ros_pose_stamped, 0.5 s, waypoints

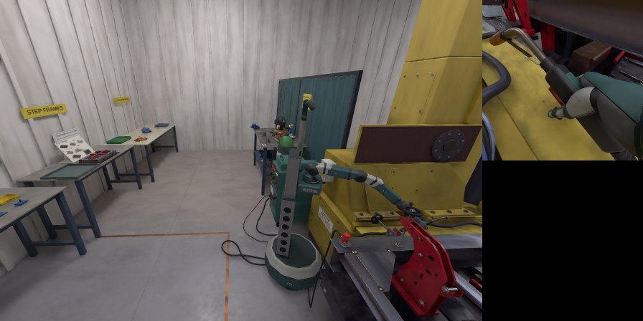R 859 -42 802, 31 46 -83, 68 -72 -14, 8, tips 21 30 128, 29 68 124, 6 37 97. Base. Camera -59 -1537 1804, -29 88 -37, 95 31 0
pose: {position: {x: 0.8588, y: -0.0421, z: 0.8025}, orientation: {x: -0.896, y: -0.337, z: -0.235, w: 0.168}}
gripper: {position: 0.0079}
thumb: {thumb_x: 0.0207, thumb_y: 0.0301, thumb_z: 0.1276}
index: {index_x: 0.0294, index_y: 0.0684, index_z: 0.1244}
middle: {middle_x: 0.0055, middle_y: 0.0374, middle_z: 0.0966}
base: {forward: 0.0000, left: 0.0000, turn_left: 0.000}

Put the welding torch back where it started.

pose: {position: {x: 0.8583, y: -0.0493, z: 0.7822}, orientation: {x: -0.896, y: -0.331, z: -0.244, w: 0.168}}
gripper: {position: 0.0000}
thumb: {thumb_x: 0.0158, thumb_y: 0.0415, thumb_z: 0.1254}
index: {index_x: 0.0293, index_y: 0.0678, index_z: 0.1243}
middle: {middle_x: 0.0056, middle_y: 0.0310, middle_z: 0.0894}
